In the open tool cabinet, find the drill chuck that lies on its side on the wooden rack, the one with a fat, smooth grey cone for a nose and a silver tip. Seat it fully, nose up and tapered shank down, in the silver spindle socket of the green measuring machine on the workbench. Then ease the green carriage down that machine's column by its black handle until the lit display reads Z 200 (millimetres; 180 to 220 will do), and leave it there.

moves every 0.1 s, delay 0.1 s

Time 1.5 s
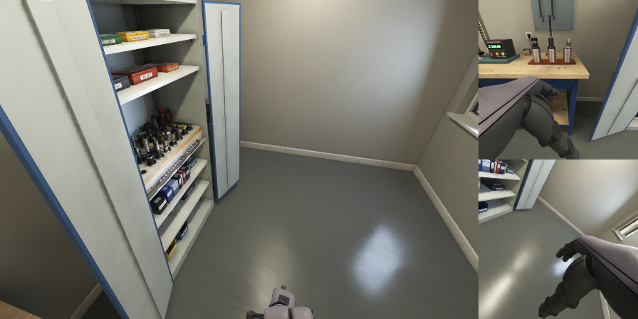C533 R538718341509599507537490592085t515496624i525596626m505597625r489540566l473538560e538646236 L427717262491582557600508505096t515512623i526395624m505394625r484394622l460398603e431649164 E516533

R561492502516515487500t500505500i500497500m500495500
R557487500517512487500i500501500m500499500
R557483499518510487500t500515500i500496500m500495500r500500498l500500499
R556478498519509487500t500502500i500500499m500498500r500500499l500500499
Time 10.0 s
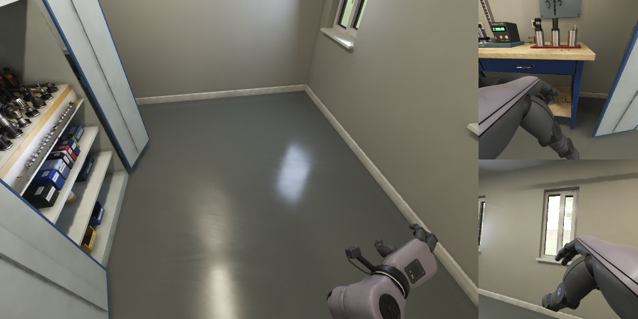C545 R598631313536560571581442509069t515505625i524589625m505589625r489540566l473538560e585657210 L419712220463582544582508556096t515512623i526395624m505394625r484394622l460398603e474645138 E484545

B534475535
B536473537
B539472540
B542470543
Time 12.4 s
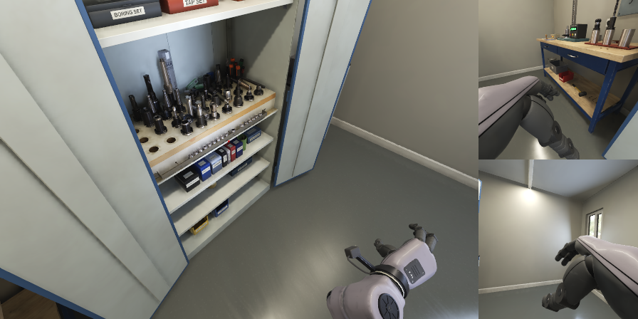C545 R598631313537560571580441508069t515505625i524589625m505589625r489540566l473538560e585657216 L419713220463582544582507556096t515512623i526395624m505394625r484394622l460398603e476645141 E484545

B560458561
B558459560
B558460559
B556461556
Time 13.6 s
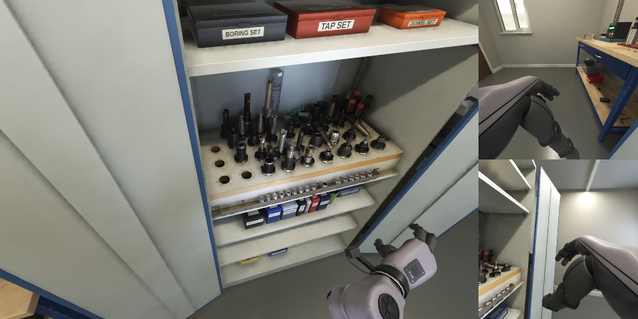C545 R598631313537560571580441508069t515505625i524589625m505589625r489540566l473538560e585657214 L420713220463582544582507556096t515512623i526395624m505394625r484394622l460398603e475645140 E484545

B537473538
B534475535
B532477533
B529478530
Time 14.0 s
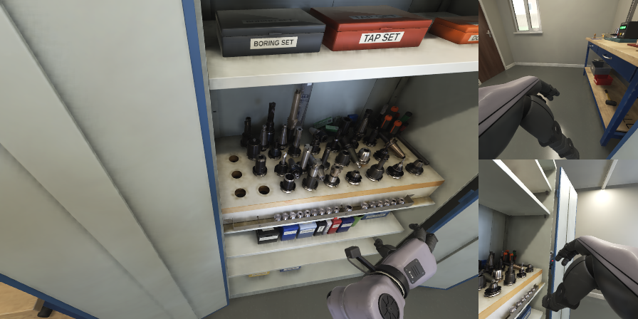C545 R598631313536560571580441508069t515505625i524589625m505589625r489540566l473538560e584657210 L419713220463582544582507556096t515512623i526395624m505394625r484394622l460398603e474645138 E484545

B526480528
B523483524
B520485521
B517487518
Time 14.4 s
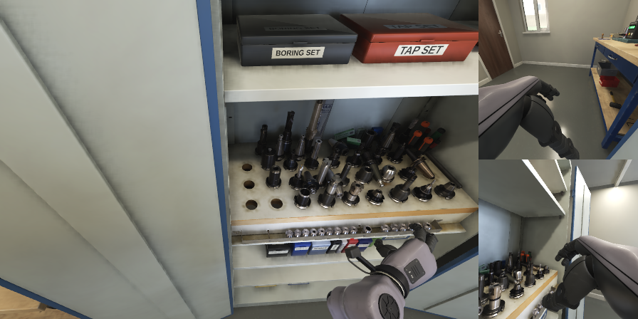C545 R598631313536560571581441509069t515505625i524589625m505589625r489540566l473538560e585657212 L419713220463582544582508556096t515512623i526395624m505394625r484394622l460398603e475645139 E484545

B514489515
B511491511
B508494508
B505497505
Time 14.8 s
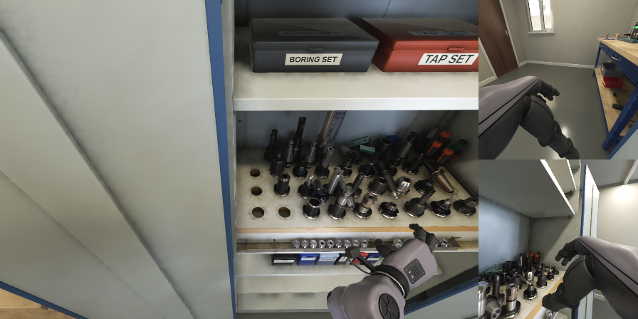C545 R598631313536560571581441509069t515505625i524589625m505589625r489540566l473538560e585657211 L419713220463582544582508556096t515512623i526395624m505394625r484394622l460398603e474645139 E484545

hold
hold
hold
hold
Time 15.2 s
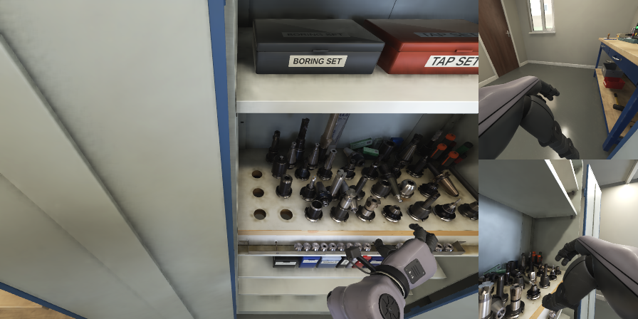C545 R598631313536560571581441509069t515505625i524589625m505589625r489540566l473538560e585657210 L419713220463582543582508556096t515512623i526395624m505394625r484394622l460398603e474645138 E484545

R500500502
R501500510497501502500
R501499521494503505500
R502498534492505507500
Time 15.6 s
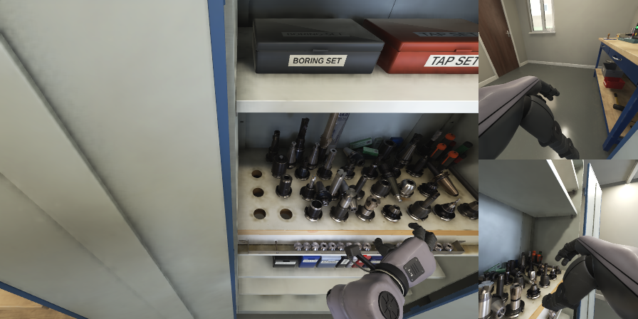C545 R598631316536563569582443509069t515505625i524589625m505589625r489540566l473538560e583658218 L419713220463582543582508556096t515512623i526395624m505394625r484394622l460398603e474645138 E484545

R503499544489506509500
R504498547488506510500
R503498548488506510500
R503499547488506510500
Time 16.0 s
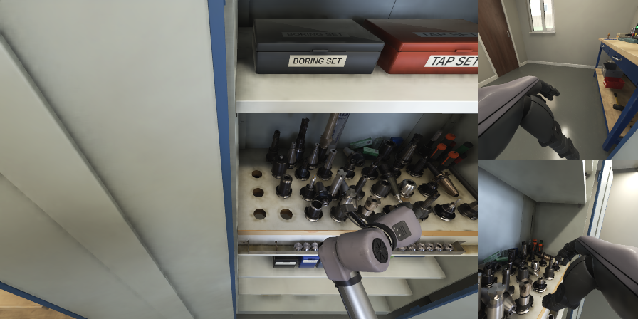C545 R599631332532576556589455510069t515505625i524589625m505589625r489540566l473538560e579655239 L419712220463582544582508556096t515512623i526395624m505394625r484394622l460398603e474645138 E484545

R504499547487506510500
R505501547487506511500
R505504547486507512500
R505509542485507512500
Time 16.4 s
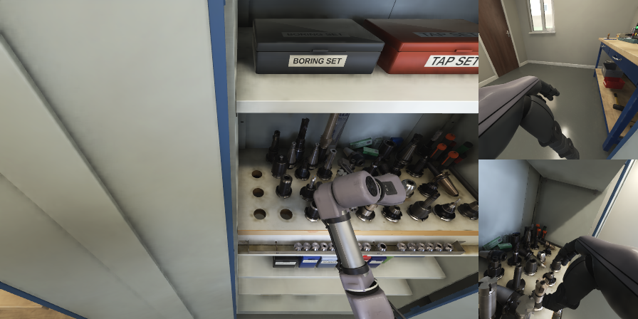C545 R601632355522591535596474508069t515505625i524589625m505589625r489540566l473538560e572638272 L419712220463582544582508556096t515512623i526395624m505394625r484394622l460398603e474645138 E484545

R505513537484507513500
R506519530484508513500
R506521524485508513500
R505519517488506510500
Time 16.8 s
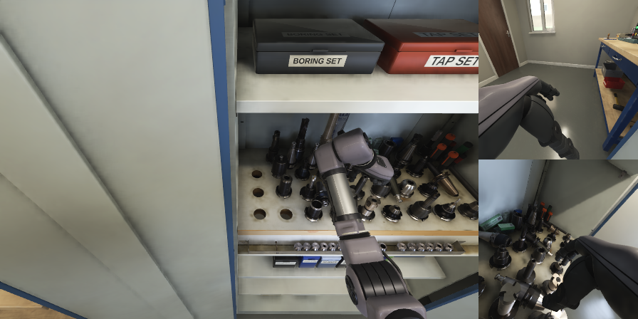C545 R602639369505599509600494500069t515505625i524589625m505589625r489540566l473538560e568618289 L419713220463582544582508556096t515512623i526395624m505394625r484394622l460398603e474645138 E484545

R503514511491505507500
R501508505
R500503502499501501500
R500502500
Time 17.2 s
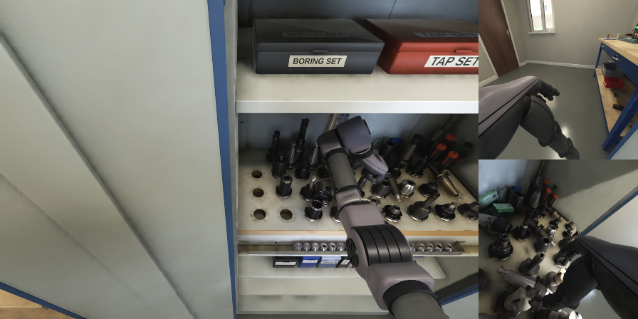C545 R603644372497600498600503494069t515505625i524589625m505589625r489540566l473538560e567606295 L419713220463582544582508556096t515512623i526395624m505394625r484394622l460398603e474645138 E484545

hold
R500502500
R498511499500499498500
R497521498499498497500
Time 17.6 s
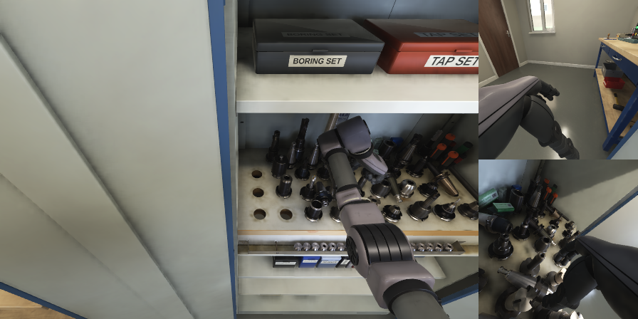C545 R603644373497600498600503494069t515505625i524589625m505589625r489540566l473538560e566607294 L419713220463582544582508556096t515512623i526395624m505394625r484394622l460398603e474645138 E484545

R496531497499498497500
R497536499500498497500
R498537499
R499533500
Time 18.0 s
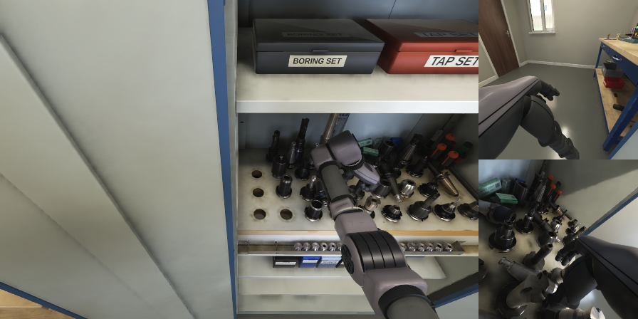C545 R602658372501600497600499497069t515505625i524589625m505589625r489540566l473538560e565612293 L419712220463582543582508556096t515512623i526395624m505394625r484394622l460398603e474645138 E484545

R500525500
R500516500
R499512501
R499510500
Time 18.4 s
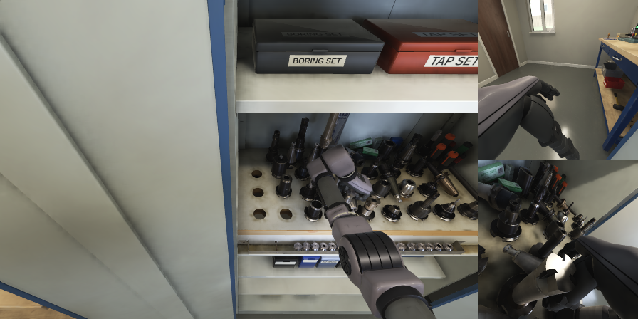C545 R602668372501600497600499498069t515505625i524589625m505589625r489540566l473538560e564611293 L419713220463582543582508556096t515512623i526395624m505394625r484394622l460398603e474645138 E484545

R500507500
R500507500
hold
hold
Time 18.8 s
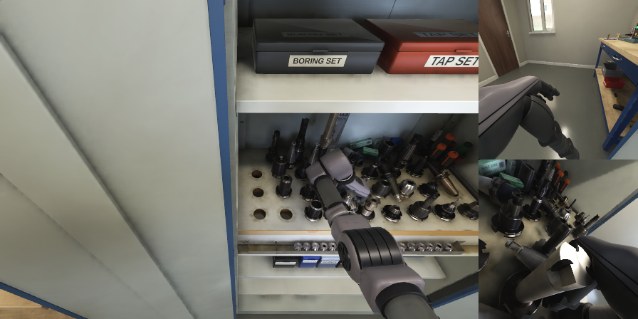C545 R602671372501600497600499497069t515505625i524588625m505589625r489540566l473538560e563608294 L419713220463582544582508556096t515512623i526395624m505394625r484394622l460398603e474645138 E484545

hold
hold
hold
Rt500501500i500498500m500498500
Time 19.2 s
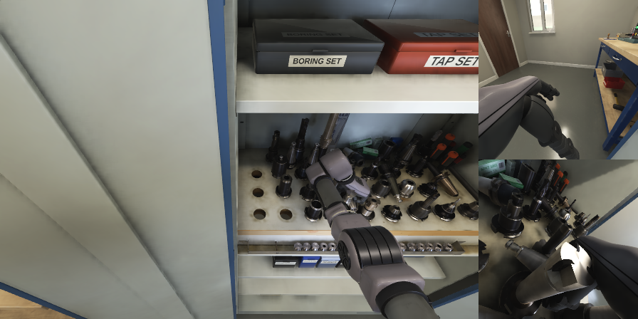C545 R602671372502600497600498497068t515505625i524588625m505589625r489540566l473538560e563608294 L419713220463582544582508556096t515512623i526395624m505394625r484394622l460398603e474645138 E484545

Rt500504500i499494500m500495500
Rm500495500
Rt500504500m500495500
Rt500499500i499494500m500495500
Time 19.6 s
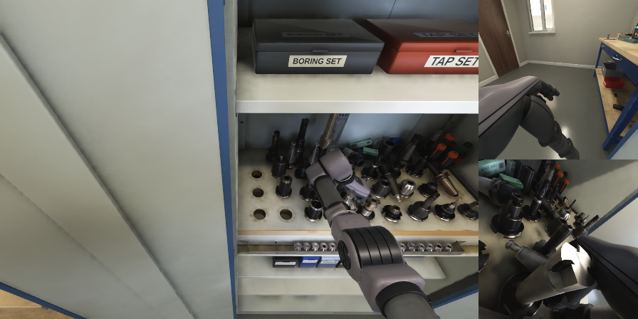C545 R602671372502600497600498497062t515508624i524586625m505583625r489540566l473538560e563608294 L419713220463582544582508556096t515512623i526395624m505394625r484394622l460398603e474645138 E484545

Rm500495500
Ri499494500m500499500
Rm500501500
Ri499495500
Ri499495500
hold
